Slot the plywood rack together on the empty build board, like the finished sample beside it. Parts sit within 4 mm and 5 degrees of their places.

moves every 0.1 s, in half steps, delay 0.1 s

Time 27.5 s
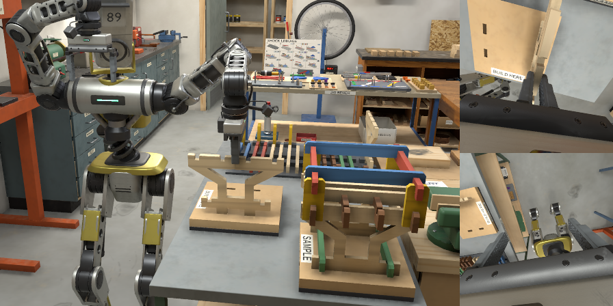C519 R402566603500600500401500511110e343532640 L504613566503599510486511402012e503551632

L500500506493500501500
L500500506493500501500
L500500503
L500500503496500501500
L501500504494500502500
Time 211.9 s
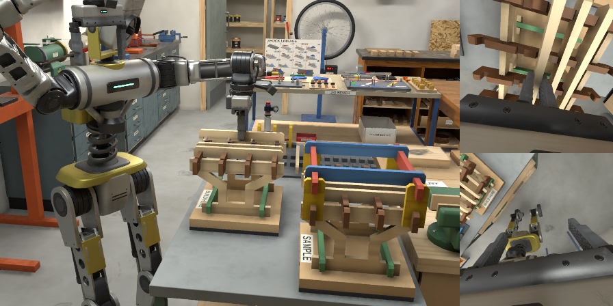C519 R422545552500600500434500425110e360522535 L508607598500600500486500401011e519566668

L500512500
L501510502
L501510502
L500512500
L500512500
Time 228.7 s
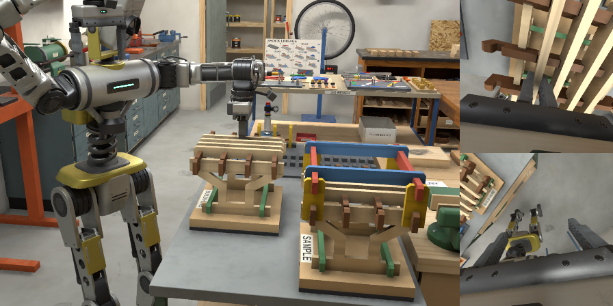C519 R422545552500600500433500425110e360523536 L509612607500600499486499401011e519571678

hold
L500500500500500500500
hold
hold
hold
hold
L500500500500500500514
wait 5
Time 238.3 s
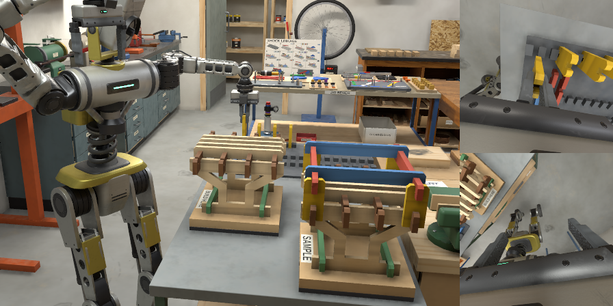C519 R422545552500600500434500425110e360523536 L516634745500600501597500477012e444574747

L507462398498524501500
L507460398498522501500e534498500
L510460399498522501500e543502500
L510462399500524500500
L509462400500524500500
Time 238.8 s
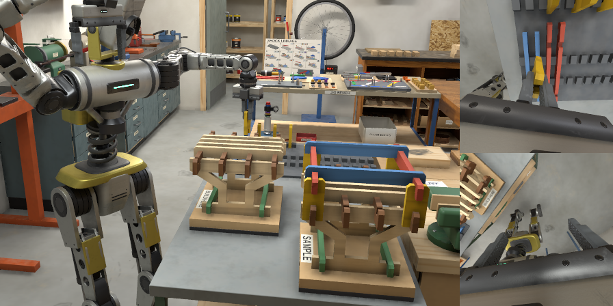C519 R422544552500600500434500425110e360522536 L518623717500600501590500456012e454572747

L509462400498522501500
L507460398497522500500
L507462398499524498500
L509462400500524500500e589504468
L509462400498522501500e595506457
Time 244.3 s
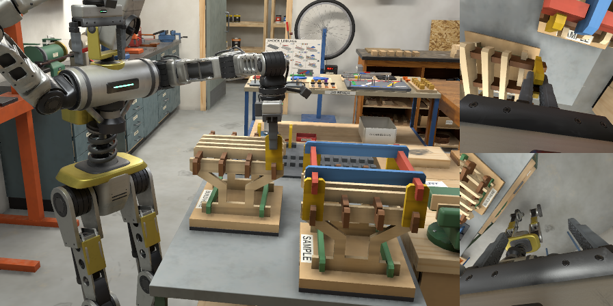C519 R421544552500600500434500425110e360523536 L528601560505600498486499401012e503558628

L503518500
L501516502
L503514500501500502500
L503512500
L503508500503500503500
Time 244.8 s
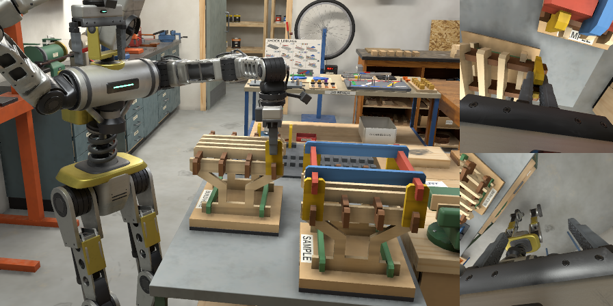C519 R422544552500600500433500425110e360523536 L529605560504600498486499401012e503560628

L503506500501500504500
L503506500501500504500
hold
hold
L500500500
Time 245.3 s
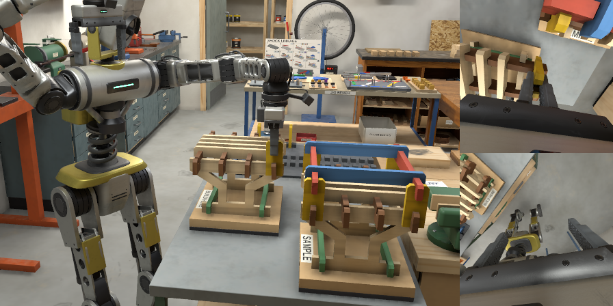C519 R421544552500600500434500425110e360523536 L529605560502600499486499401012e503560627

hold
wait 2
L500500500500500500513
hold
hold
L500482500
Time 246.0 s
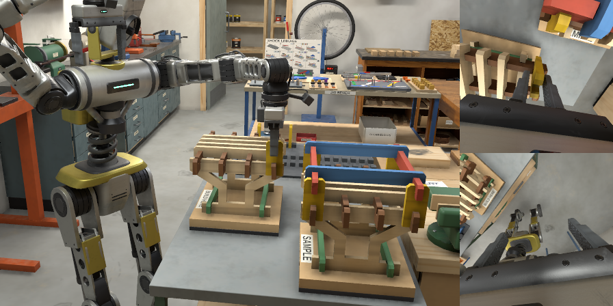C519 R422544552500600500434500425110e360523536 L529605560502600499486499401025e503560627

L501454502501500502508
L500440521500496500500
L499444554500488500500
L504466584498480501500
L503496601498476501500e560500618
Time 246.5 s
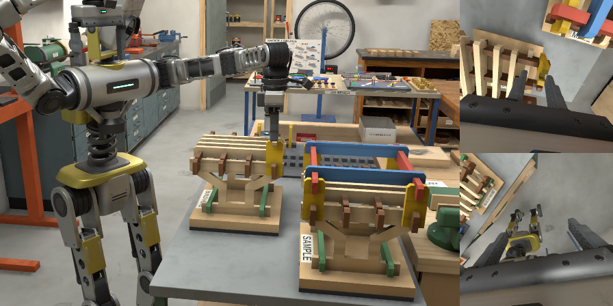C519 R422545552500600500433500425110e360523536 L529593567502600499492499400033e508555638

L499516609501476502500e549508621
L498522610501474502500e537514619
L498524610501474502500e526516615
L500526611501474502500
L500526611501474502500
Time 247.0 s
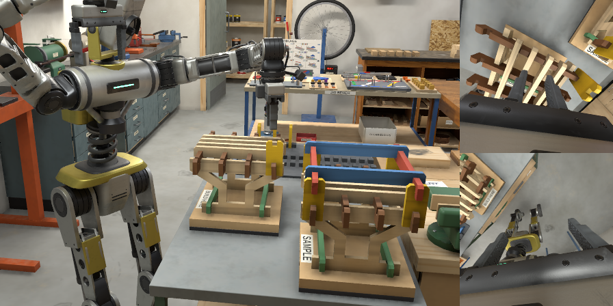C519 R422544552500600500434500425110e360523536 L530597594502600499513499401033e517557664

L500524611501474502500
L500524611501474502500
L499524609500474503500
L499524609500476503500
L499524609500476500500
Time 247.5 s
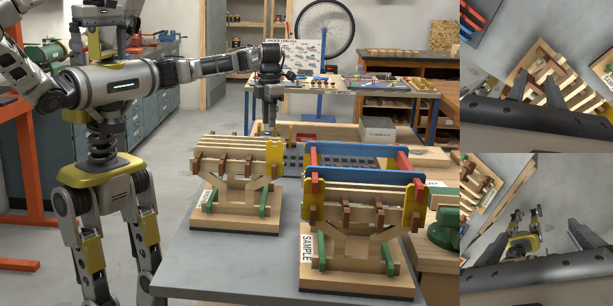C519 R422545552500600500434500425110e360522535 L530603624501600499537499407033e516564693

L501524608500474500500
L501522608501474502500
L501522608501476502500
L501524608501476502500
L499524609501474502500
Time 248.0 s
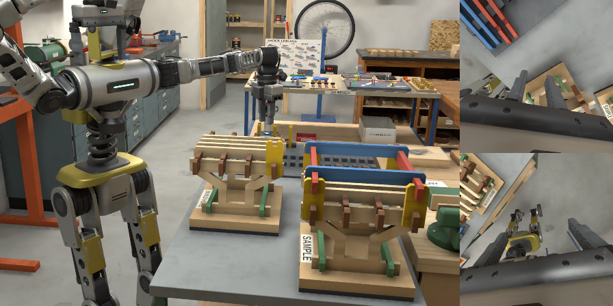C519 R422545552500600500434500425110e360522535 L530610657501600499560499420033e499571724

L499522609500474500500e427520563
L502522609502476499500e426524556
L501522608502476499500e429524543
L501522608501474502500
L501524608501474502500
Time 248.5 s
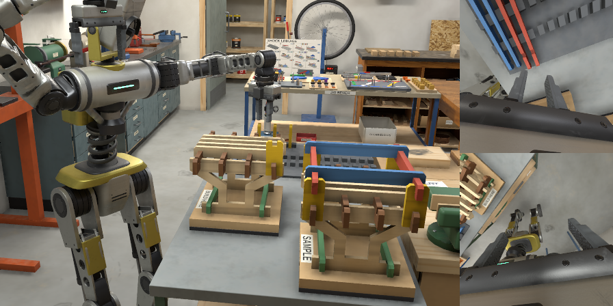C519 R422544552500600500434500425110e360523536 L531616684501600500575499434033e483576737

L499524609501476502500
L501522608500476500500
L501522608500474500500
L499522609500474500500e455510512
L499522609502476499500e463512509
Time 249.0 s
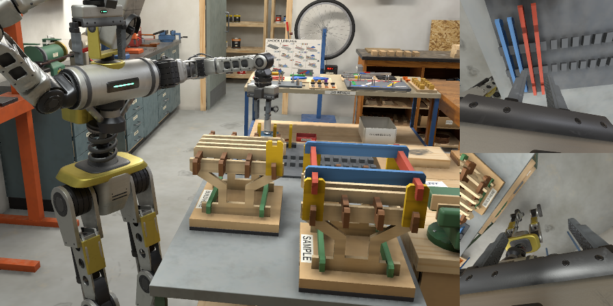C519 R422545552500600500433500425110e360522535 L531623717500600499590500457033e464579744

L501524608502476499500
L502524609500474500500
L501522608500474500500
L500520595501478502500
L500516577503482500500
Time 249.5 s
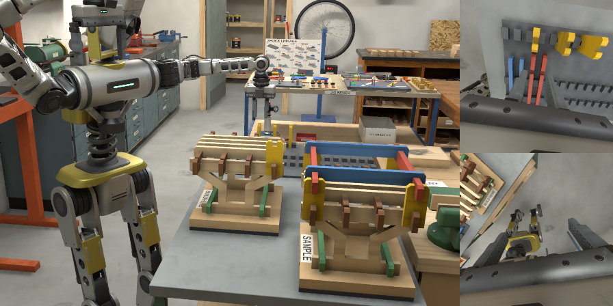C519 R422544552500600500434500425110e360522536 L532628743500600499597499477033e459580745

L501510547502490499500
L500504518502496499500
L501500502
hold
hold
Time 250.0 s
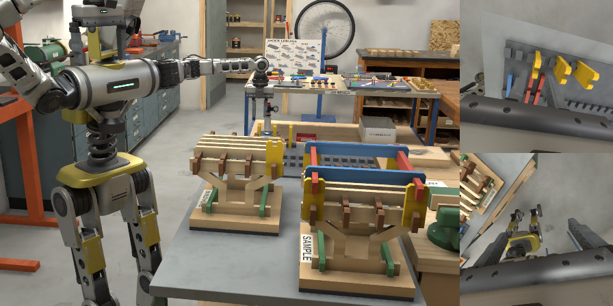C519 R422545552500600500434500425110e360522536 L532631755501600500599500486033e460579745

hold
L500520500498500501492
L499538498e502514499
L502542499e502514499
L500540500e502512499
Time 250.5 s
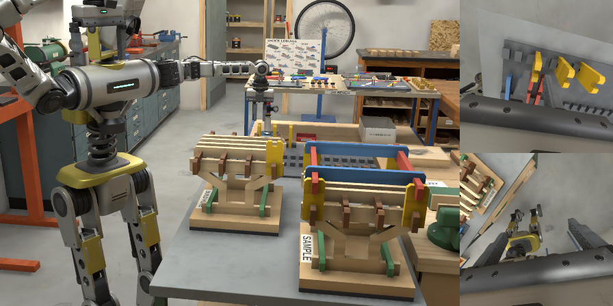C519 R422545552500600500433500425110e360523536 L532636754500600500599500486025e460581745

L500536500e502508499
L500532500e502508499
L500530500e502508499
L500528500e502508499
L500518500
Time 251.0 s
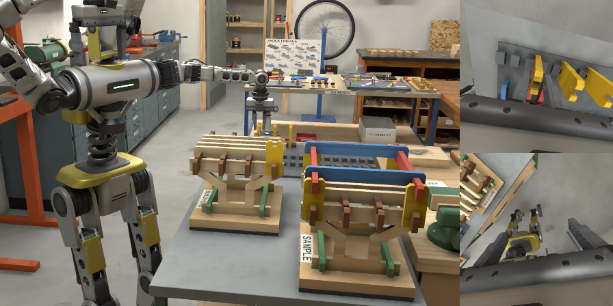C519 R422545552500600500434500425110e360523536 L532646755500600500599500486025e461584745

hold
hold
L499500498500500500475
hold
hold
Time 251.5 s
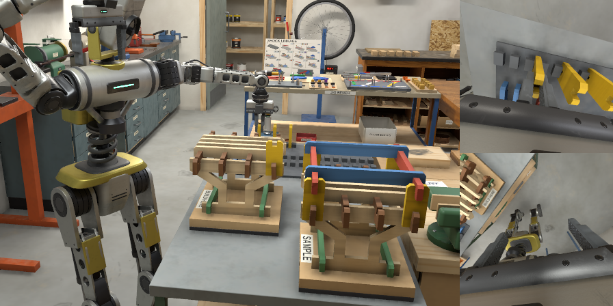C519 R422545552500600500434500425110e360523536 L532647754500600500599500486011e461584745

hold
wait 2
L500468500
L498438491500502500500
L489432462500510500500
L481438432501516502500
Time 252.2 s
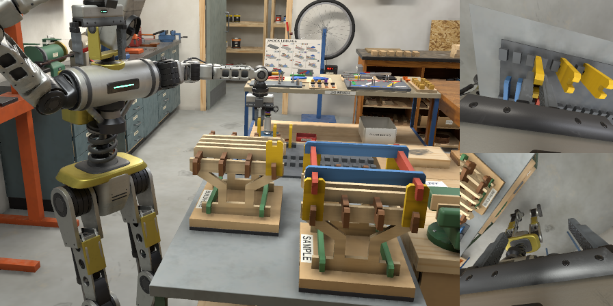C519 R422545552500600500434500425110e360523536 L531637751500600500598500483012e458581746

L476450415501520502500e481500503
L474460406498524501500
L473464402497524500500
L473464402498524501500
L473464402500524500500e504478502
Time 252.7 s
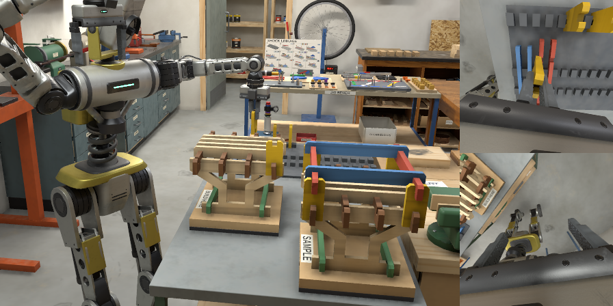C519 R422545552500600500434500425110e360523536 L523625726500600500593500462012e455580746

L475466400500524500500e516472500
L473466399498522501500e523468499
L473464399498522501500e531474497
Re499500498 L475464400498524501500e543482492
Re500504500 L473464402498524501500e550478488
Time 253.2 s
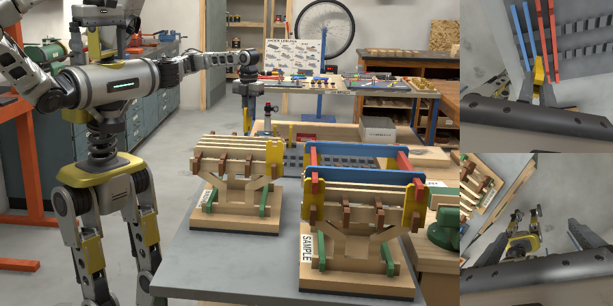C519 R422544552500600500434500425110e360522535 L516616702500600501583500445012e459574746

L473464402498524501500
L473464402498524501500
L473464402498524501500
L473466402500522500500
L473466402500522500500
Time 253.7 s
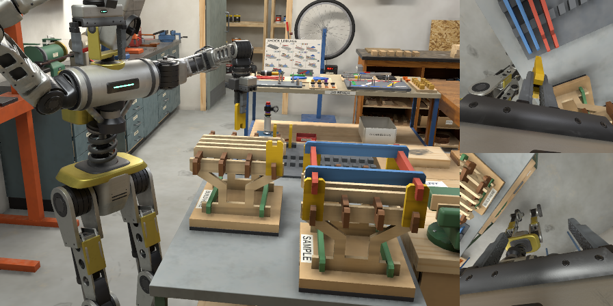C519 R422544552500600500434500425110e360523536 L508605672500600501567501426012e483570737

L473464402498524501500
L474464403498524501500
L474464403498524501500e588492403
L473464402500524500500e580482394
L473464402499522498500e566474387
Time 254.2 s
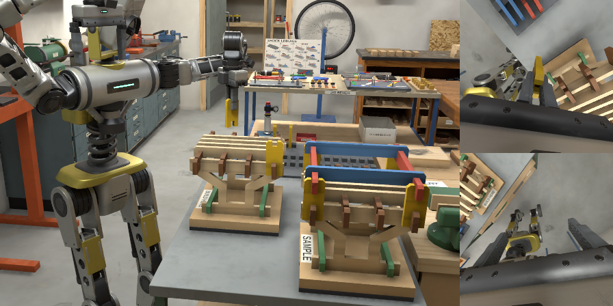C519 R422545552500600500434500425110e360523536 L501596648499600500551501414012e505570717

L472470400498524501500e550466393
L472476397498524501500e533448397
L472482397500524500500e518436402
L472486397499526498500e510446401
L472490397497526500500e505464398
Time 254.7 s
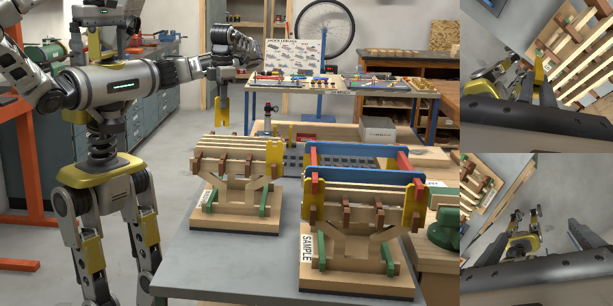C519 R422545552500600500434500425110e360523536 L493589621500600501530501405012e516558688

L471496396497524500500
L471498396498524501500
L472500394498526501500
L474502396499526498500
L472504397499526498500
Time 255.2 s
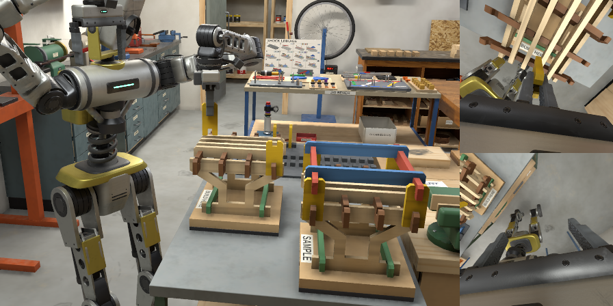C519 R422545552500600500434500425110e360523536 L485588592500600501507501400012e515551658

L472506397498526501500
L475510400498524501500
L481520426497518500500e468504438
L488528455497510500500e483508468
L499520480
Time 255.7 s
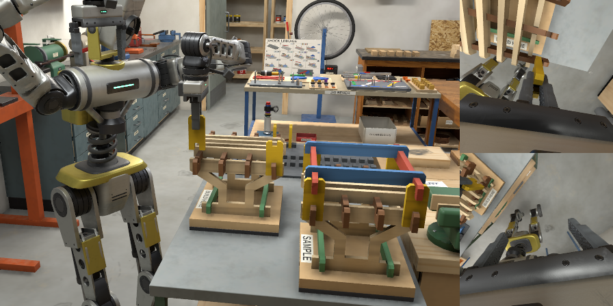C519 R422545552500600500433500425110e360523536 L477591569500600501487501401012e505551634

L502508493500502500500
hold
hold
L500504503
L500508503498498501500
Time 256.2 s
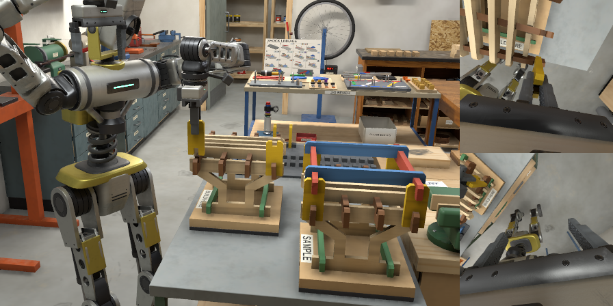C519 R422545552500600500434500425110e360523536 L477593567500600500485500401012e504552632

L501510502
L500512500
L500512500
L500512500
L500510500
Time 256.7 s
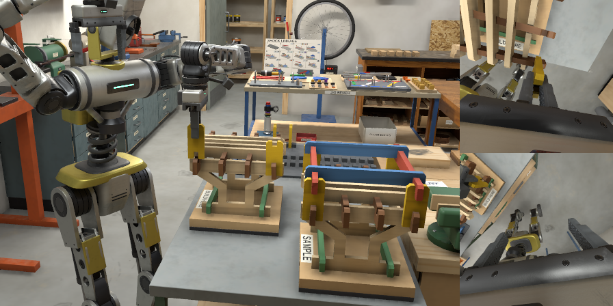C519 R422545552500600500434500425110e360523536 L477596567500600500486500401012e505554633

L500512500
L500514500501500502500
L500514500
L500514500
L500514500
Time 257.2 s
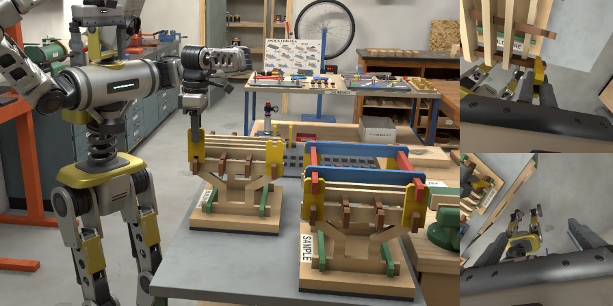C519 R422545552500600500434500425110e360523536 L477599567499600500486500401012e505556633

L500516500
L500516500
L500514500
L500516500
L500520500
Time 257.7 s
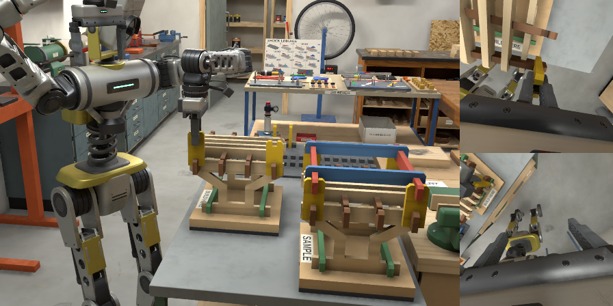C519 R422544552500600500434500425110e360523536 L477601567499600500486500401012e506557633

L501518502
L501516502
L500514500
L500510500
hold
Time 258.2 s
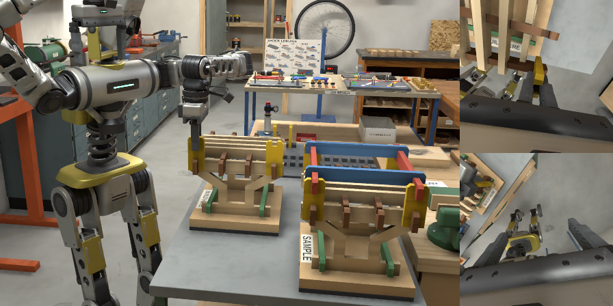C519 R422545552500600500434500425110e360523536 L477605567499600500486500401012e506559633

hold
hold
L501504502500500500513
hold
hold
hold
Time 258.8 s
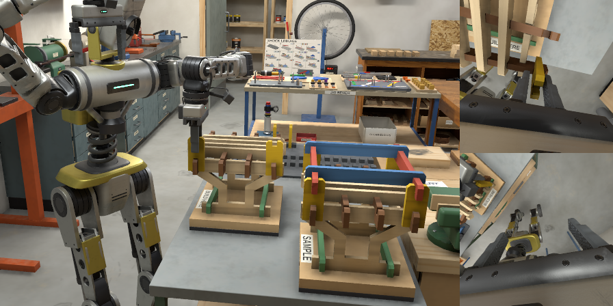C519 R422545552500600500434500425110e360523536 L477606567499600500486500401025e506559633

L500482500
L500454500
L505438515500498500508
L514440541500490500500e512466535
L525460568500484500500e527476561
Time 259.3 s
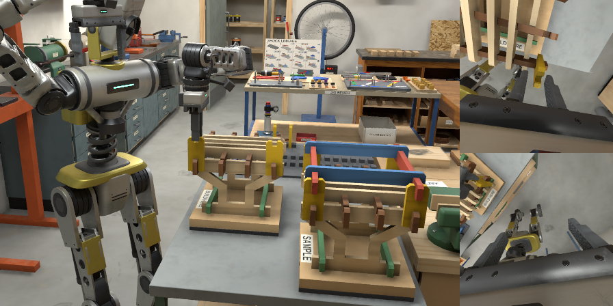C519 R422545552500600500434500425110e360523536 L478596569499600500488500401033e506555634

L532490589500478500500e538496584
L537512598500476500500e539510594
L538520599501476502500e534516600
L535522599501476502500
L535522599502476499500
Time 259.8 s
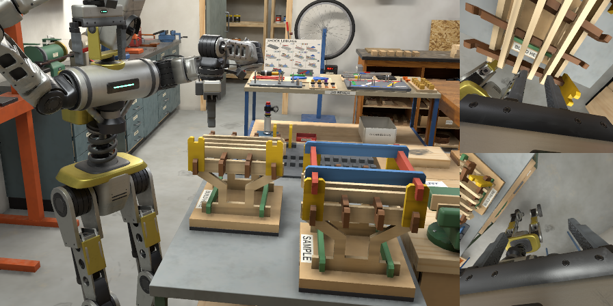C519 R422545552500600500434500425110e360523536 L489596597499600499511499401033e517555662

L535522599502476499500
L537522598501476502500
L537522598501476502500
L537522598503476500500
L535522599502476499500
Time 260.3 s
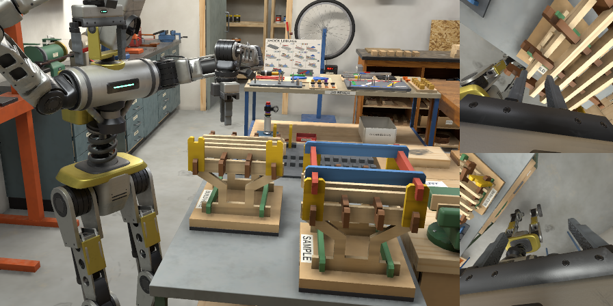C519 R422545552500600500434500425110e360523536 L498601621499600499531499405033e517561686

L535522599500478500500
L537522598500478500500
L537520598503476500500
L535520599503476500500
L537522598500476500500
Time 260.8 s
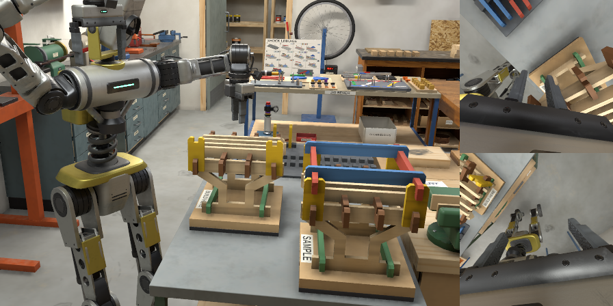C519 R422545552500600500434500425110e360523536 L508607648499600500552500414033e506569716

L537522598500476500500
L537522598502476499500
Re500500500 L536520596502476499500e430522550
L536520596502476499500
L537522598500476500500
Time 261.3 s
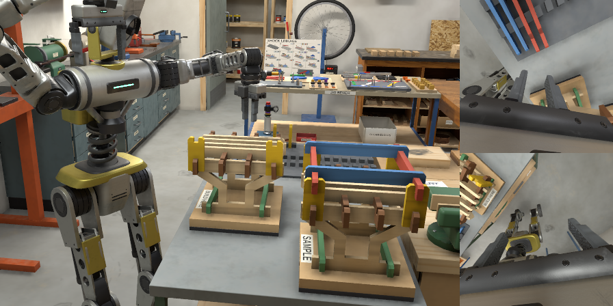C519 R422545552500600500434500425110e360523536 L518613675500600499570500428033e486574735

L535522599501476502500
L535520599502476499500e453510519
L537520598502476499500e462512514
L537522598502476499500
L537522598502478499500
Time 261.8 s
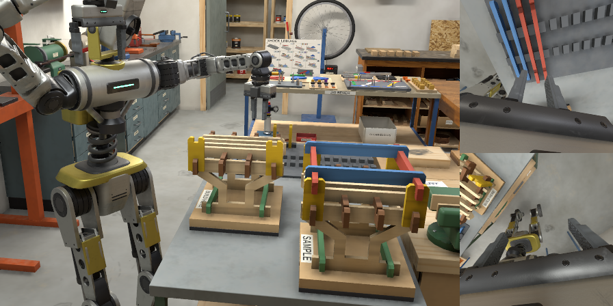C519 R422544552500600500434500425110e360523536 L529619702499600499584500446033e472577742

L536522596500478500500
L537522598500476500500
L537522598502476499500e504502499
L537520598502476499500e510502496
L537520595502476499500e520504493
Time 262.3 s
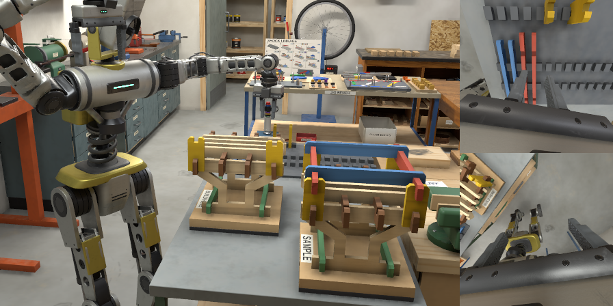C519 R422545552500600500433500425110e360523536 L539625729500600499594500466033e468577743

L537520595502476499500
L535520586502480499500
L528516569500484500500
L518508542502488499500
L510502518
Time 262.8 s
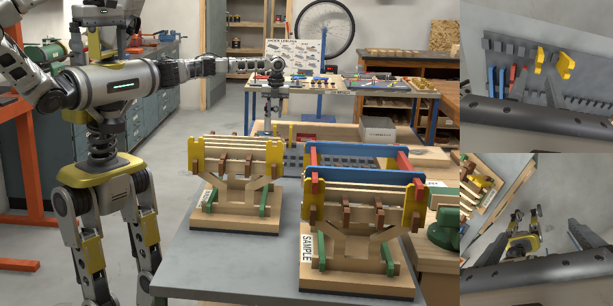C519 R422545552500600500434500425110e360523535 L547630751499600499599500485033e475577741

L503500503
hold
hold
L502522499500500500492
L502542499
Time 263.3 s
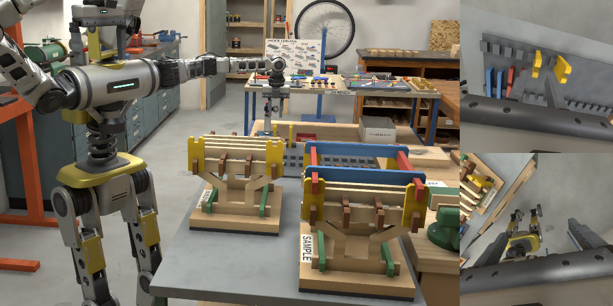C519 R422545552500600500434500425110e360523535 L548631752500600500599500486032e476576740

L502544499
L502540499
L502538499
L502534499
L500532500
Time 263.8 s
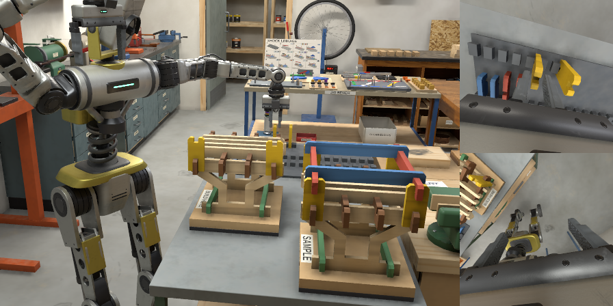C519 R422545552500600500434500425110e360523535 L548642752500600500599500486025e477577740

L500528500
L500518500
hold
hold
L500498500501500502475
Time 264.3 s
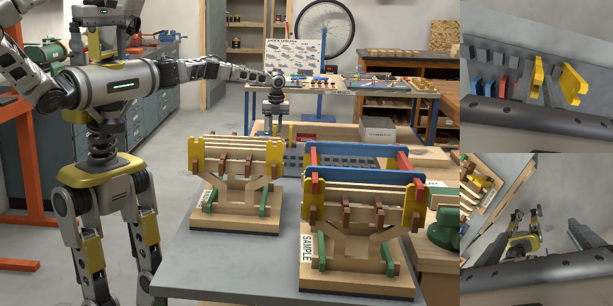C519 R422545552500600500434500425110e360523535 L548647752500600500599500486025e478578739

hold
L500500500
hold
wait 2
L499472498500502500500
L498444489500504500500
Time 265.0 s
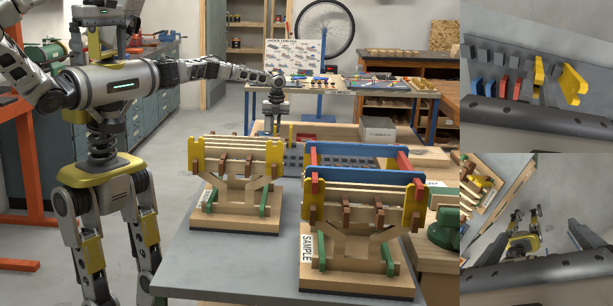C519 R422545552500600500434500425110e360523535 L548645752500600500599500485012e478578739

L496438456500514500500e481498509
L496448425500526500500e482504507
L495456409498532501500
L493462403498534501500
L492464402498534501500
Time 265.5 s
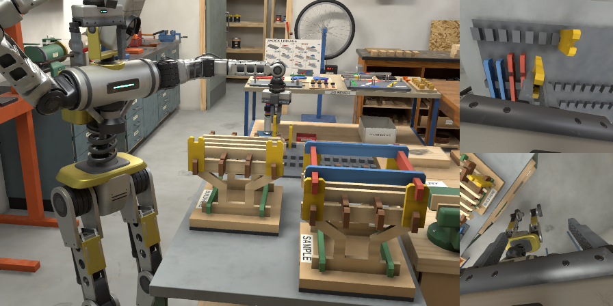C519 R422544552500600500434500425110e360523536 L546631733500600500593500463012e475577741

L493462403498532501500
L494462402500532500500
L494464402500534500500
L494464402498534501500
L493462403498532501500
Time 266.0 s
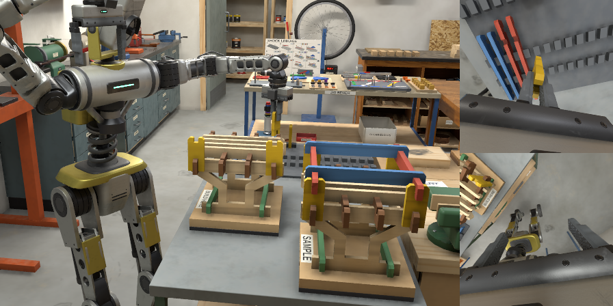C519 R422545552500600500434500425110e360523536 L544622708500600501579500438012e479576739

L493462403497532500500
L496462403499534498500
L496462403500534500500
L493462403500532500500
L493464403500532500500
